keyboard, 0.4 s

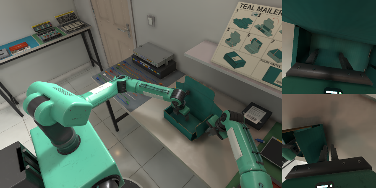R 284 820 522, -23 92 31, 55 39 -74, 12. L 174 880 695, 20 97 15, 60 0 -80, 70. Base. Camera 895, -7 69 72, 99 10 0

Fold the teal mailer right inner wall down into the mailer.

R> a2 r21 w1 i1 j1
